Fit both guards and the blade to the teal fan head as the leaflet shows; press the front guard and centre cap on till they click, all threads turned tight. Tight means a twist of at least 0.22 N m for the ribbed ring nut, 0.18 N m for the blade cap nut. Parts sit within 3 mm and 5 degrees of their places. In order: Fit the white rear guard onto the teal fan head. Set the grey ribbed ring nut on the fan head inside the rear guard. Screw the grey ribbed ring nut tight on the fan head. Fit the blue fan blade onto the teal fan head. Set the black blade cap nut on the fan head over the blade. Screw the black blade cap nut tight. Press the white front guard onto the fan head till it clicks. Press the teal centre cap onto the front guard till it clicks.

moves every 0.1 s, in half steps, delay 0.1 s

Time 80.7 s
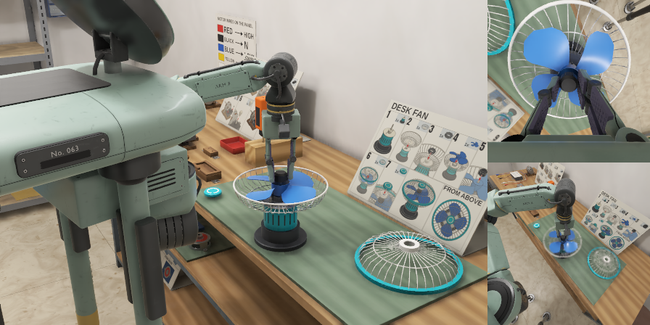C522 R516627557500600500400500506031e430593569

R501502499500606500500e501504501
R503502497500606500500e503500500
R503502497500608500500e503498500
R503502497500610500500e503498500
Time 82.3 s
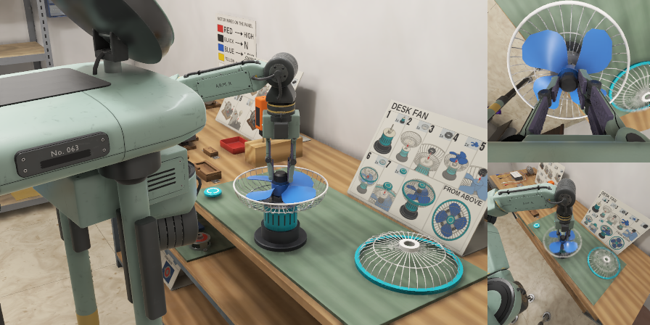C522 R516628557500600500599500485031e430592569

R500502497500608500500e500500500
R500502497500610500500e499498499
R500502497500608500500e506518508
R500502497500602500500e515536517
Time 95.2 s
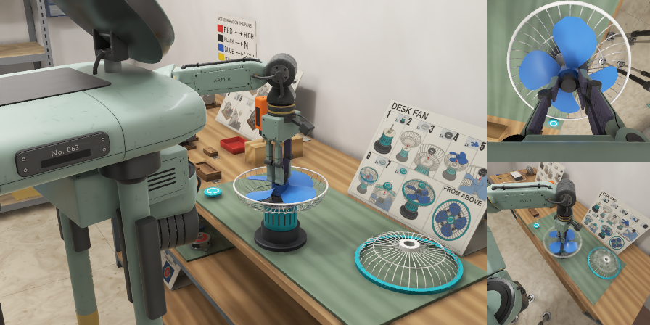C522 R516628557500600500435500424032e427583564

hold
R500500500500508500500
R500500500500544500500
R500500500500582500500
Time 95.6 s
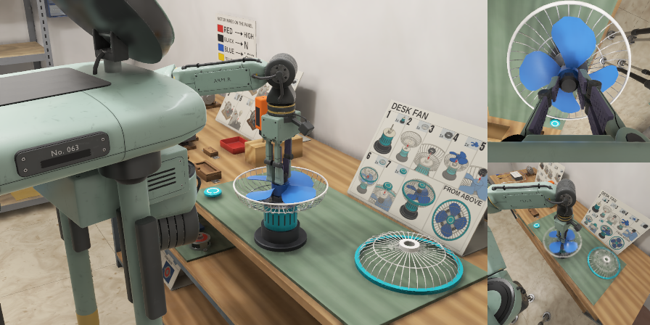C522 R516628557500600500430500429031e427583564

R500500500500598500500
R500500500500602500500e510532515
R500500500500602500500e501504501
R500500500500604500500e499498499
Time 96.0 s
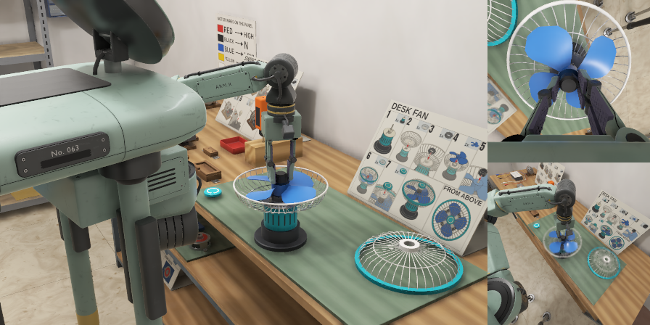C522 R516628557500600500400500495031e430593569

R500500500500604500500e499496499
R503500500500606500500e503504503
R503500500500604500500e500500500
R503500500499602499500e501504501
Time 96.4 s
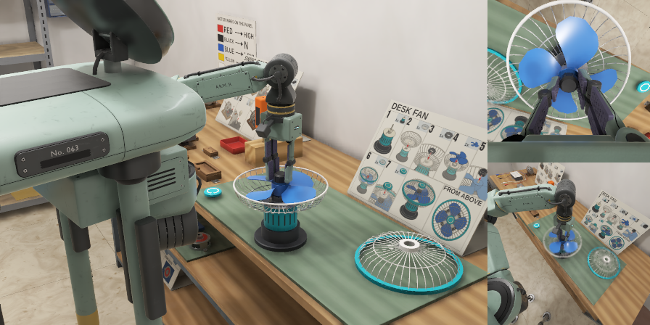C522 R516628557500600500426500568031e430593569

R503500500500602500500e501502501
R503500500500604500500e500498500
R503500500499606499500e503506503
R503500500500606500500e500500500
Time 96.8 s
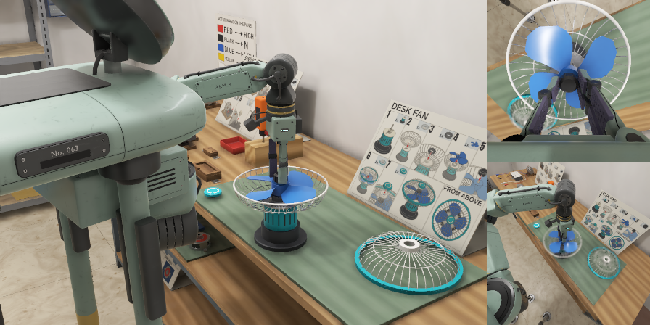C522 R515628557500600500495500600031e430593569

R503500497500604500500e498490496
R503500497500602500500e500498500
R503500497500602500500e500498500
R503500497500604500500e501502501
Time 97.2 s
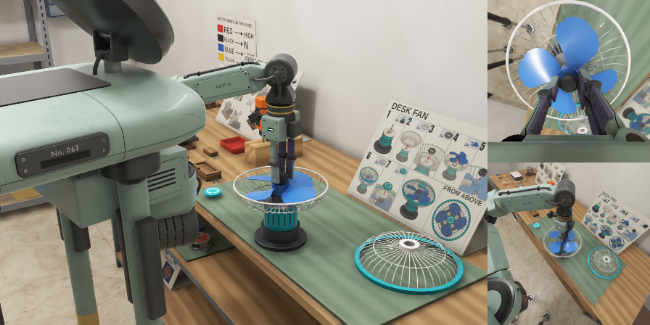C522 R516628557500600500566500575031e430593569

R503500497500606500500e501502501
R503500497500604500500e500500500
R503500497500604500500e503504503
R501500496500602500500e500500500
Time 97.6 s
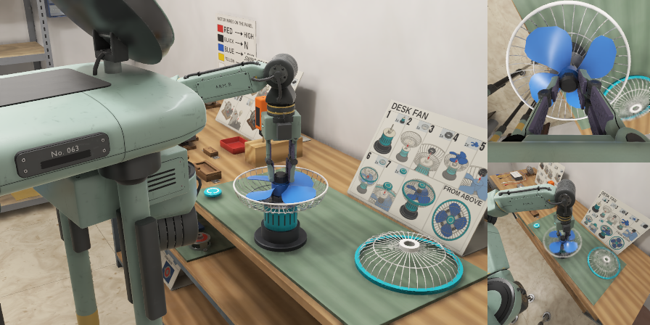C522 R516628557500600500600500505031e430593569

R501500496500604500500e496490496
R500500497500606500500e500500500
R500500497500604500500e499498499
R500500497500604500500e504510504
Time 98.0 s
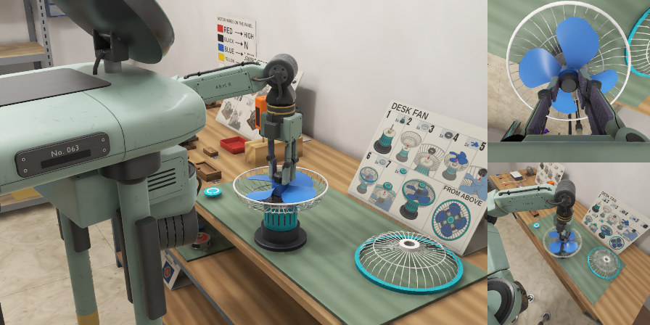C522 R516628557500600500574500433031e430593569

R500500497500604500500e507514507
R500500497500598500500e506512506
R500500497500562500500
hold
